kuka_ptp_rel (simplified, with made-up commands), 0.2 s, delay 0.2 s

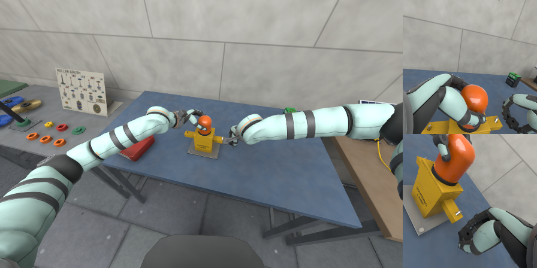R joints 92 55 -96 113 67 -72 111, 512 -122 935, 0 0 -100, 100 6 0, 23, tips 12 21 104, 19 57 106, 3 55 105. L joints 56 43 -47 102 64 -46 95, 549 2 1011, -3 -82 -58, -100 4 0, 48, tips 12 -8 105, 18 -67 105, 3 -69 105. Torso joints 265. Base. Camera 131 2 1392, 68 3 -73, 3 -100 0

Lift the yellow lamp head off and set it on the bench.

R: PTP_REL {A1 -3.30, A2 -1.14, A3 -0.32, A4 -1.59, A5 -4.07, A6 1.12, A7 0.69}
R: GRIP(7.8)
L: PTP_REL {A1 1.78, A2 0.90, A3 0.59, A4 1.07, A5 1.86, A6 -1.97, A7 1.51}
L: GRIP(33.4)
